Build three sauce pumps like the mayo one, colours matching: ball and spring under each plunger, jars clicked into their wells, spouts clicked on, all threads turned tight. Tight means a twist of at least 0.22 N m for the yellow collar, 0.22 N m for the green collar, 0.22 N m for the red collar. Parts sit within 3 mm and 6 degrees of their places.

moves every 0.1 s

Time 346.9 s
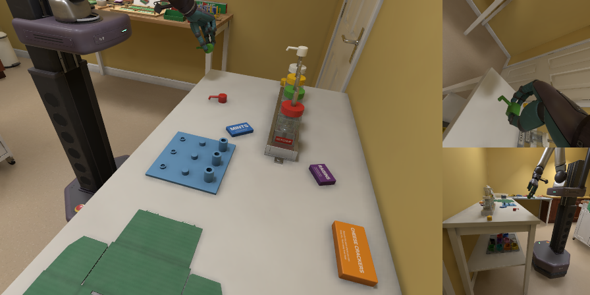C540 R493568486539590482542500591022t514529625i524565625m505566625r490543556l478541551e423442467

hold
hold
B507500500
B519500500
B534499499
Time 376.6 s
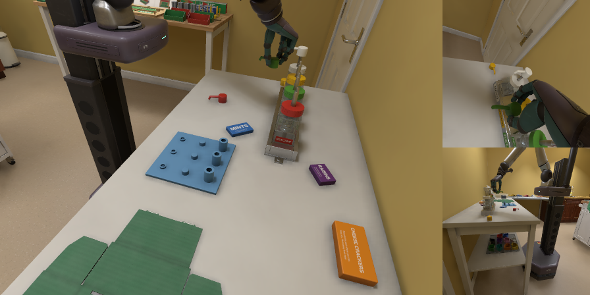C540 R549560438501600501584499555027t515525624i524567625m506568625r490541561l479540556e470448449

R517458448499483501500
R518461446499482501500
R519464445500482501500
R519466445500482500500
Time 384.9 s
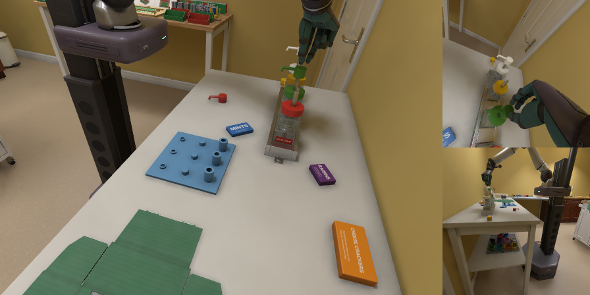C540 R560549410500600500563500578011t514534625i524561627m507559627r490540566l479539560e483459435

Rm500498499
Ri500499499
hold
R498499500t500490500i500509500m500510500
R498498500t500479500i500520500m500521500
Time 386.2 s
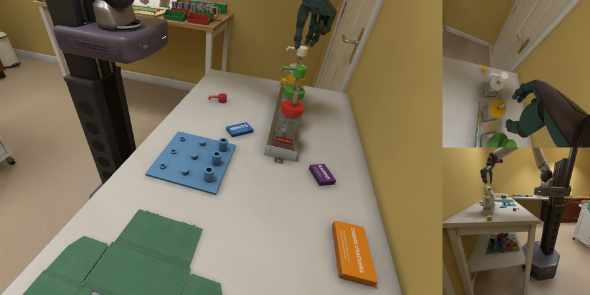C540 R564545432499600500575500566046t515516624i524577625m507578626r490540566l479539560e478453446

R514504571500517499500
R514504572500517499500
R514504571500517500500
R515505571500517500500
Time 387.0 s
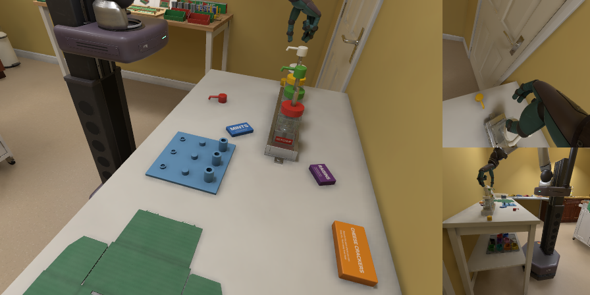C540 R572554476500600500594500535046t515516624i524577625m507578626r490540566l479539560e475452471

R508555543500510500500e525526526
R507559541500510500500
R507560540500510499500
R507559539500509499500
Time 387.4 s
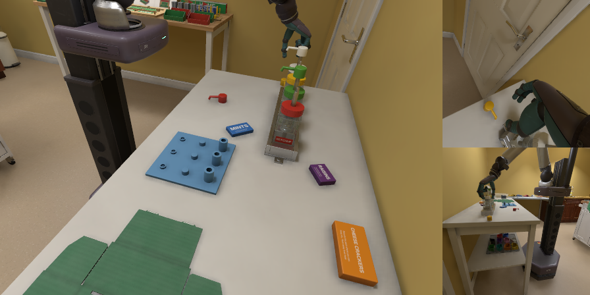C540 R575573489500600500597500524046t515516624i524577625m507578626r490540566l479539560e482461480

R506556535500508499500
R504549526500506500500
R502540516
R500528507
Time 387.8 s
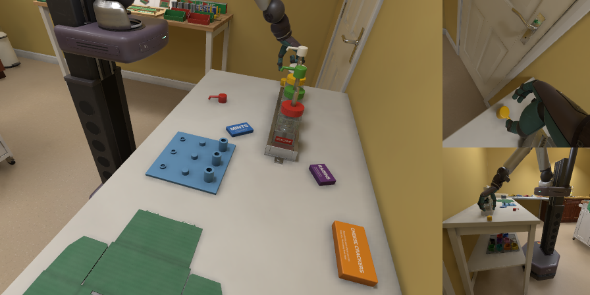C540 R576589498499600500598501518046t515516624i524577625m507578626r490540566l479539560e489472488

R499517502500501499500
R499508500
hold
hold
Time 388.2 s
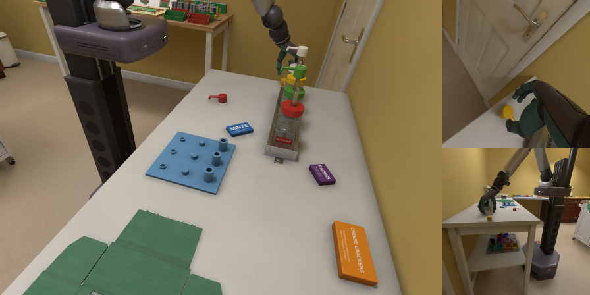C540 R576592498500600500598500518046t515516624i524577625m507578626r490540566l479539560e492474486

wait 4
R498499498
hold
hold
hold
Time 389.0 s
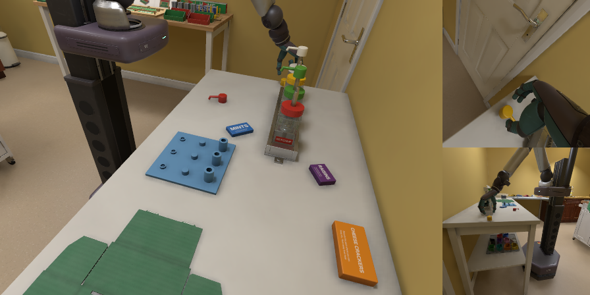C540 R576592498500600500598500518046t515516624i524577625m507578626r490540566l479539560e492474485

R499506499
R499513500
R499520499
R499523500
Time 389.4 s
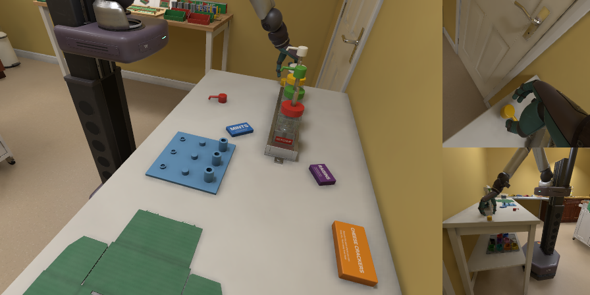C540 R576596498500600500598500518046t515516624i524577625m507578626r490540566l479539560e494476483

R498521499
R498515499
R498508499
hold
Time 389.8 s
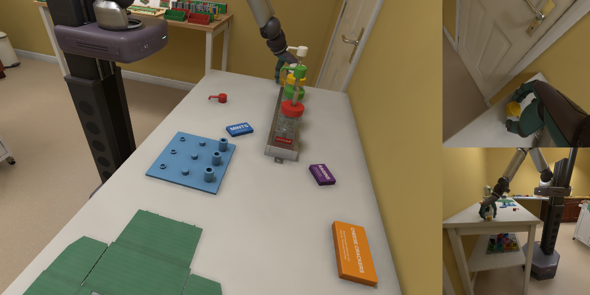C540 R576602498500600500598500518046t515516624i524577625m507578626r490540566l479539560e498479477

hold
hold
Rt500506500i500495500m500494500
hold
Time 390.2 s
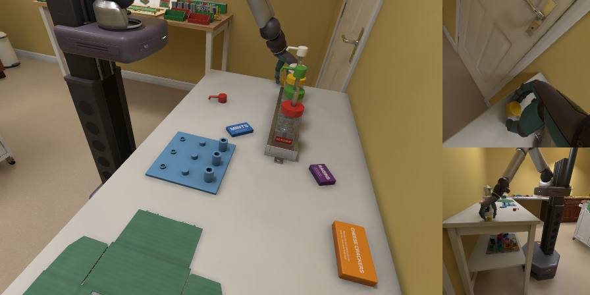C540 R576602498500600500598500518041t515519624i524575625m507575626r490540566l479539560e498479477

Rt500506500m500494500
Rt500504500i500496500m500494500
Rt500504500i500496500m500494500
Rt500504500i500496500m500494500
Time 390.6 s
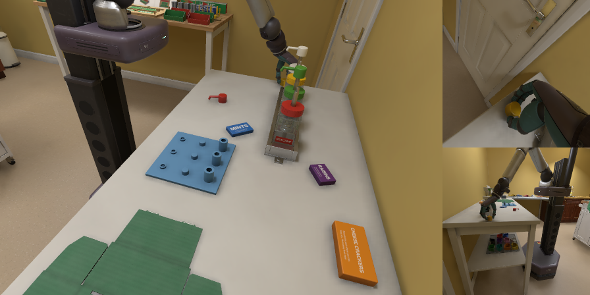C540 R576602498500600500598500518029t515524624i524569625m507567626r490540566l479539560e498479477

Rt500504500i500496500m500494499
Rt500499500i500496500m500499499
Ri500496500
Rt500503499i499500500m500498499
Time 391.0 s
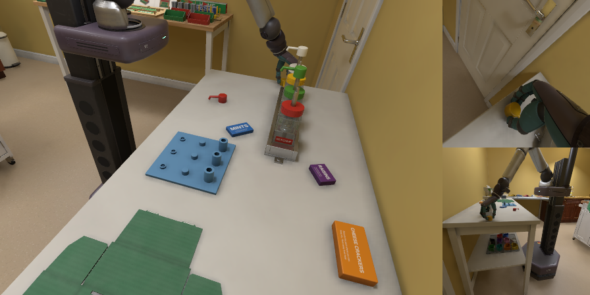C540 R576602498500600500598500518028t515523625i524566625m507566625r490540566l479539560e498479477

Rt500509498i499499499m500496499r500500499l500500499
Rt501512498i499498499m500495499r500500497l501500497
Rt501510498
Ri500496499r500500497
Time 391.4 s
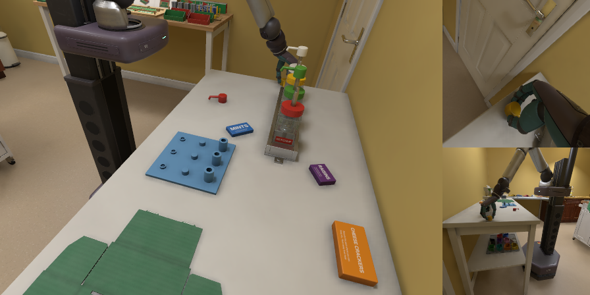C540 R576602498500600500598500518025t515526624i523567625m507566625r490540563l479539557e498479477

Rm499494498r500500497l501500497
Rt500509498
Rr500500497
Rr500500497l500500498
Rl500500498
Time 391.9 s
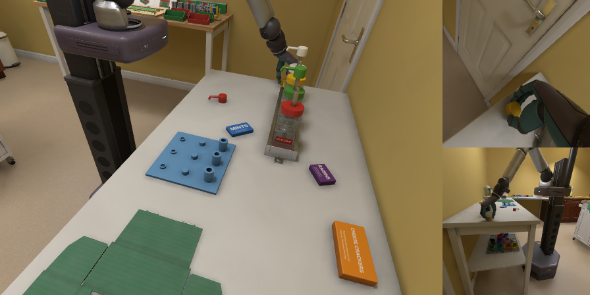C540 R576602498500600500598500518025t515526624i524567625m506565625r490540560l479539554e498479477

Rt500508499i500497500m500495499r500501498l500501498
Rt500506499i500498500m500496499
Rt500505499r499502500l500501500
Rm500497499e502501494
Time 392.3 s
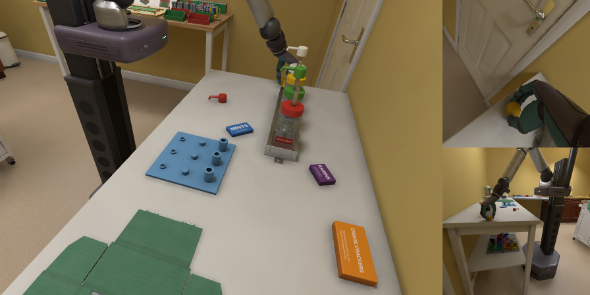C540 R576602498500600500598500518026t515525625i524567625m506565626r490541558l479540552e498479477

Rt499505499i499499500r499501501l500500501e504501487
R498497499t499504499r500500502l500500502e503500488
R499489498e497494497
R498476496500503500500r500500502e493485487
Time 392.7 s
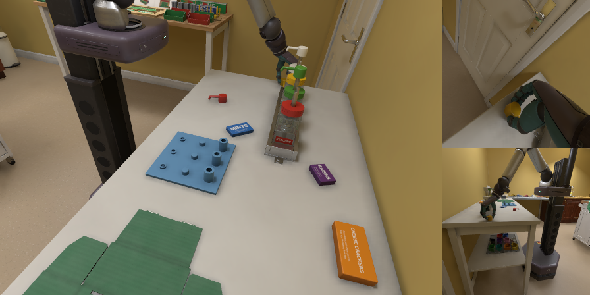C540 R576601498500600500598500518026t515525624i523567626m506565626r490542559l478540554e499478474

R497460490500507500500l501500501
R494447483500513500500
R493438476500517501500r500499501
R492433474500520501500l500500501
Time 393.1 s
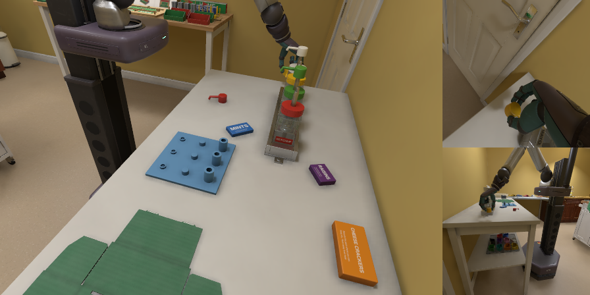C540 R576586493501600500600499506026t515525624i523567626m506565626r490541561l479540555e494469465

R492432472500521501500
R492431472500521500500
R493431471500522500500e467470483
R492433468500524500500
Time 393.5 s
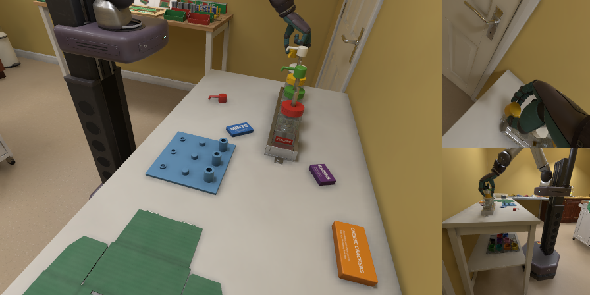C540 R575564485500600500598500482026t515525624i523567626m506565626r490541562l478540556e483457458

R491439461500529500500
R490449453500536500500
R488463442500544500500
R487476434500550500500t501504500r500500501
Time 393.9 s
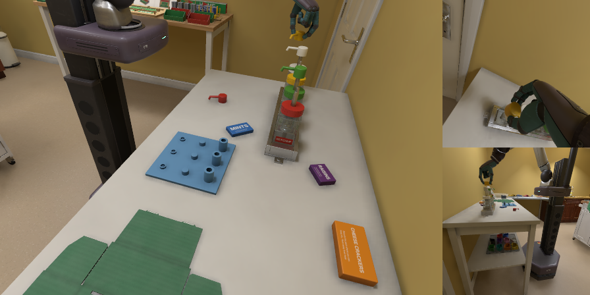C540 R572547470500600500585500447026t515525624i523567626m506565626r490541562l478540556e475450456

R486484429500554500500
R485488428500555500500e512508498
R485490430500554500500t500504499
R487493437499549500500
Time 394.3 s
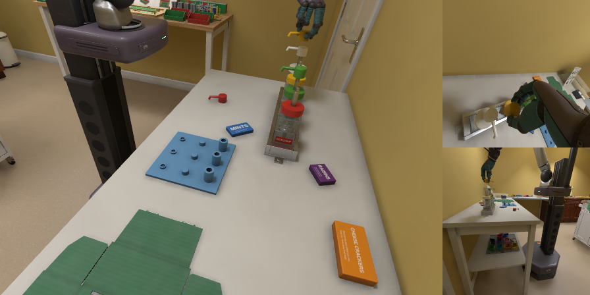C540 R569542448500600501541501409026t515525625i523567626m506565626r490541562l478540556e476451456

R490503452499537500500
R493511468499524501500
R495515483499513501500
R497513492
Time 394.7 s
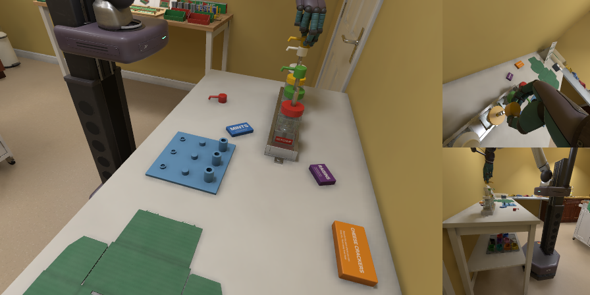C540 R567544435500600500508500400026t515525625i523567626m506565626r490541562l478540556e482455455

R498508497500502500500
hold
hold
hold
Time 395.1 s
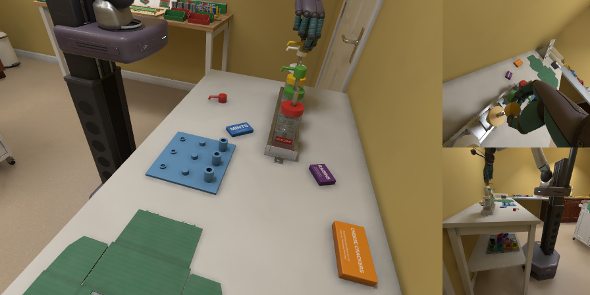C540 R567547435500600500506500400026t515525625i523567626m506565626r490541562l478540556e483456455

R499508499500501500500
R499516499t499508498i500497499m500496498
R499520499t500513497i500495498m500493497r500501498l500500499
R499517500500501500500t500515496i500494498m500492497r500500497l500501498
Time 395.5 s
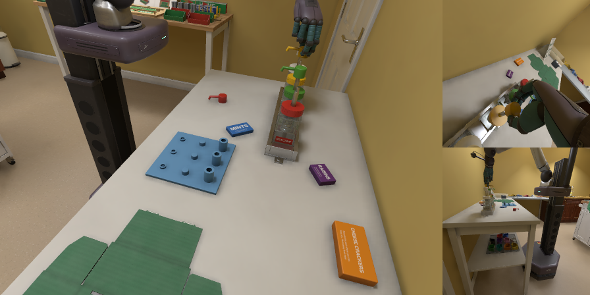C540 R567551434500600500505500400025t515525624i523566625m506565625r490541562l478540556e484458456

R499512500r500500497
R499508500r500501497l501501498
R499506499r500501497l500501498
R499505499t501514497
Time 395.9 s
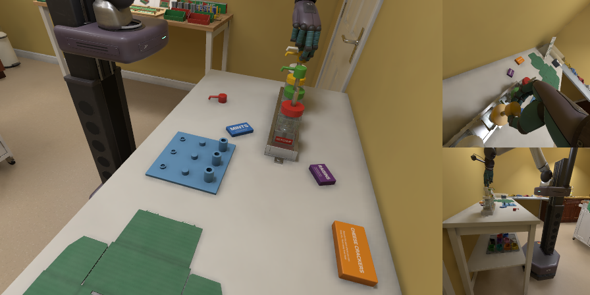C540 R567554435500600500504500400024t515526624i524566625m506565625r490542558l478542553e486459456

hold
Rr500501498l500500498
hold
R498499499
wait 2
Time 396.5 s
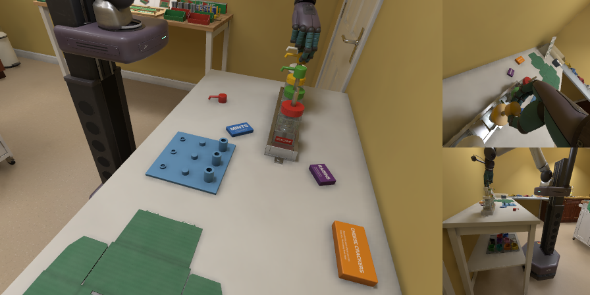C540 R567555435500600500504500400024t515526624i524566625m506565625r490543556l478542551e486460456

R499503499
R499506499
hold
hold
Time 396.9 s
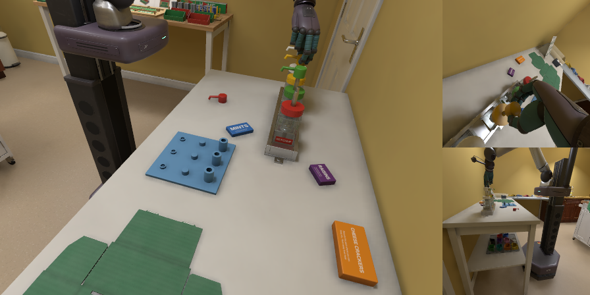C540 R567557434500600500504500400024t515526624i524566625m506565625r490543556l478542551e487460456

hold
Rt501511498i499496499m500493498
R499499500t500504499i500499499m500498499
R499494500t500499500i500501500m500501500
R499489500t500497500i500503500m500503500
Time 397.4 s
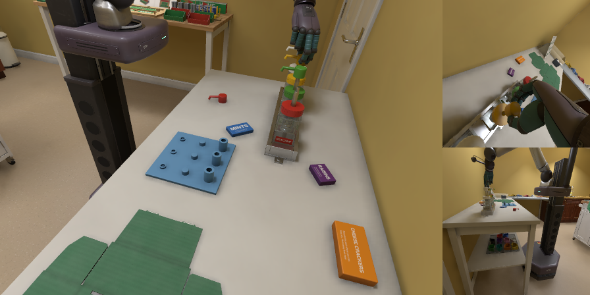C540 R567556435500600500504500400027t514524624i524567625m506566625r490543556l478542551e487460456

R499483500t500495500i500505500m500505500
R498482500500500499500t500494500i500507501m500509500r500500503l501498504
R498486500t500496500i500504501m500506500r500499503l500499503
R499492499t501499500i500502500r500498507l501498506
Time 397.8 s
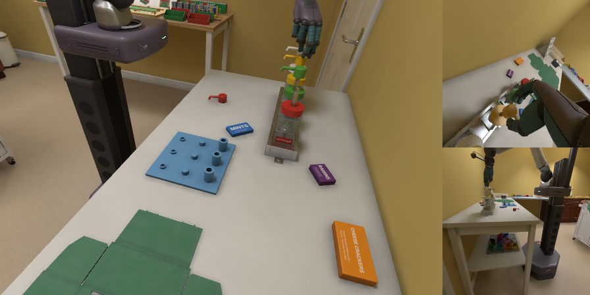C540 R567551435500600500504500400039t514519624i524573626m507574625r490542558l478540553e485458456

Rr500499503
R499498499l500500503
Rr500500502l500500502
hold
Rl501499502
Rt500506500i500495500m500494500r500499503
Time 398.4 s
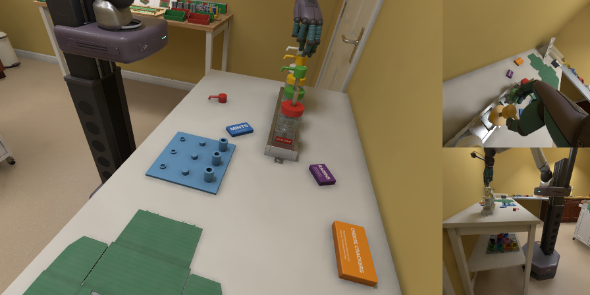C540 R567551435500600500504500400039t515520624i524573625m507574625r490541563l478539558e485458456

Rt500512500i500489500m500488500
Rt500512500i500489500m500488500
Rt500511500i500489500m500488500
Rt500504499i499498500m500497499
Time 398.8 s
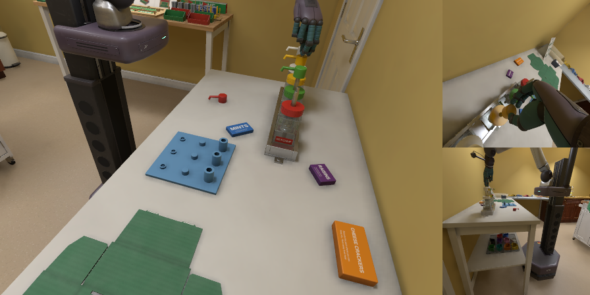C540 R567551435500600500504500400017t515531625i524563625m507562625r490540566l479539559e485458456

Rt501517494i498492497m499492496r500501498l500501498
Rt500503499i499498500m500497499r499500500l500501500
Rt501515494i499491497m499491497r500500499l500500499
Rt503523488i498487495m499488494r500500497l500500498
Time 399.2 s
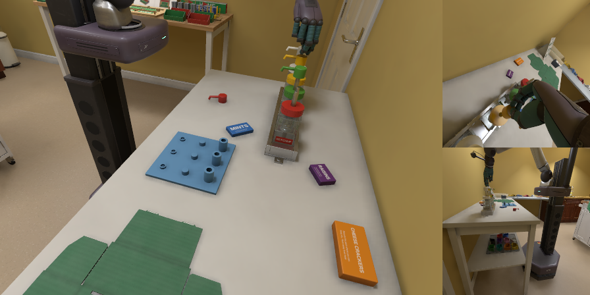C540 R567551435500600500504500400000t516542622i523556624m506554623r490540565l479540559e485458456

Rt500498501i500501500m500501501r500500501l500500501
Rt500499501i500500501m501501501r500501498l500501498
Rt499490504i501504502m501505503r500500503l500500502
Rt499495502i501501500m500502501r500501500l501500500
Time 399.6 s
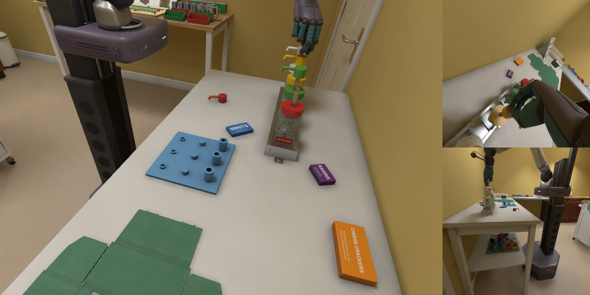C540 R567551435500600500504500400000t516544621i523556624m506553623r490541564l478540557e485458456

R498502499t500498501i501500500m500501501r500500502l501499502
R498505499t502513495i499493497m500494497r500500499l500500499
R497508499t503523490i498489496m499489495r500500497l500500497
R497509500l501500497e504503496
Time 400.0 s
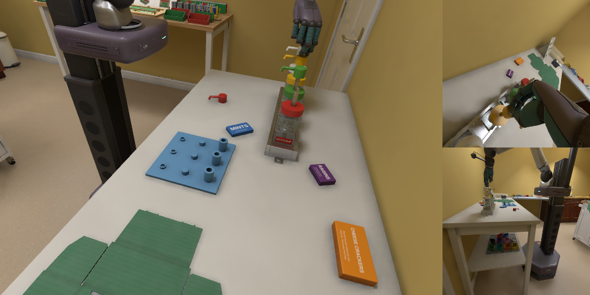C540 R567552435500600500504500400000t516546621i523554624m506552623r490540564l479539558e485458456

R497510500t501509496i499495498m500496498r500500497l501501497e504504497
R496514501t499489504i501505503m501506503r500500502l500500502
R496517502t499489503i501506503r500500502
R496520503t499490503i501507504m500506503l500500503
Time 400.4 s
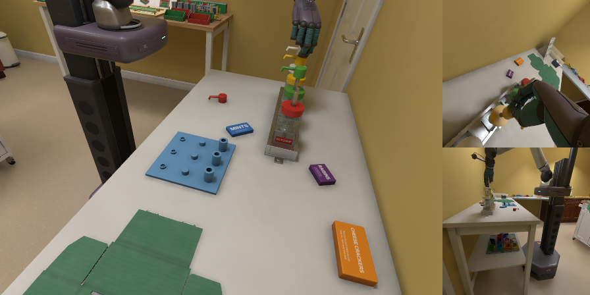C540 R567552434502600499504499400000t515544622i523553624m506552623r490540563l479539557e485458456

Rt499490502i501508503m500506502r500500502l500500502
Rt499490503i501509503
R496521503t499489504i502511504m501507503r500500502
Rt500491503i501508503m501504502
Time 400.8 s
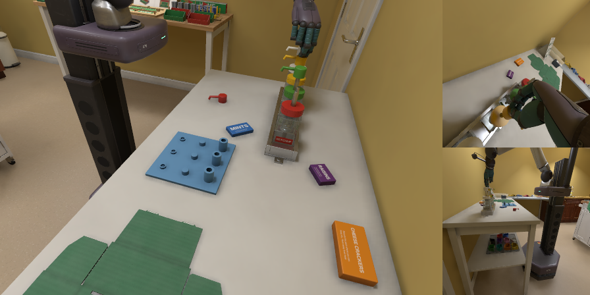C540 R567552434503600499504499400000t515542622i523552624m506554624r490540565l479539559e485458456

Rt501502499i500501500m500498500r500500499l500500499
R496521502t502511496i499496498m500494498r500500497l501500497
R496517502t502509497m500495498
R497511501t502513495i499495498m500494497r500500497
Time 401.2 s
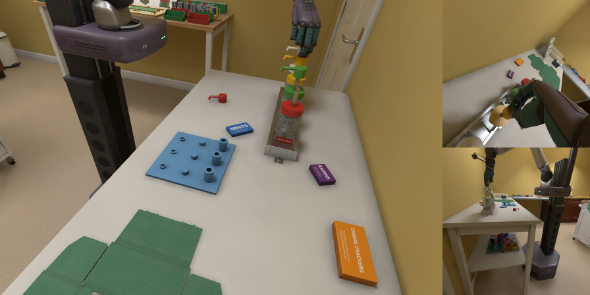C540 R567553435503600499504499400000t515544622i523552623m506552623r490540563l479539557e485458456

R498504500m499496498r500500497l500500498
R499497500t502508497i499496499m499497499l500500498
R499491500t501506498i499497500m500498499r500500497l500500498
R499486500t501505498r500500497l500501498
